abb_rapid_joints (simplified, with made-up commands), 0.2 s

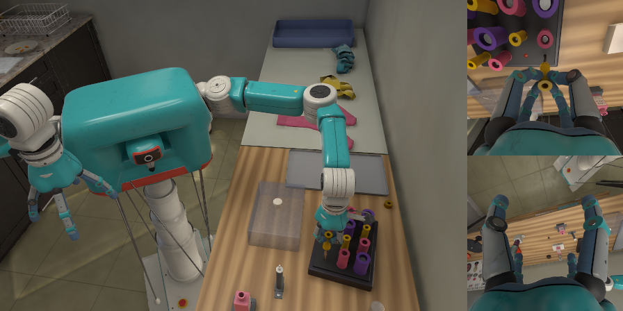R joints 119 42 -70 65 115 -115 -35, 468 -135 485, 0 0 -100, 0 100 0, 126, tips 0 -73 123, 72 0 123, 0 72 123, -72 0 123. L joints 74 71 -73 82 -85 85 32, 517 416 160, -1 0 -100, 99 11 -1, 14, tips 0 13 122, 13 0 122, 0 -14 122, -14 0 122. Torso joints 452. Base. Camera 989 54 969, -73 19 -66, 31 95 -8
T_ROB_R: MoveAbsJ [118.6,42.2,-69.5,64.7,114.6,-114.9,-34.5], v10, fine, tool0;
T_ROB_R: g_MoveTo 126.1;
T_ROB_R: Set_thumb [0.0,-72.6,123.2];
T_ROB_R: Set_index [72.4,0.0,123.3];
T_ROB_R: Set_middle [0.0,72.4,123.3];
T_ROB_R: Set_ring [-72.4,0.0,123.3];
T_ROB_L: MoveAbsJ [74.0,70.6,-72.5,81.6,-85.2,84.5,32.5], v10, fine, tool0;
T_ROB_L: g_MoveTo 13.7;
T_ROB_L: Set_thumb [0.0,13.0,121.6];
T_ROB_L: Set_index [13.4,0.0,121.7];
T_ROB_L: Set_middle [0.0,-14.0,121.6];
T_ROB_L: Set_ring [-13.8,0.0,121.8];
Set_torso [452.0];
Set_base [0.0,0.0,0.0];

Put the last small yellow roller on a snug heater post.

T_ROB_L: MoveAbsJ [73.6,70.5,-72.6,81.6,-85.3,84.2,32.4], v20, fine, tool0;
T_ROB_L: g_MoveTo 0.0;
T_ROB_L: Set_thumb [0.0,-16.2,98.3];
T_ROB_L: Set_index [-25.6,0.0,84.7];
T_ROB_L: Set_middle [0.0,24.8,84.2];
T_ROB_L: Set_ring [25.8,0.0,84.3];
Set_base [-0.1,0.0,0.0];
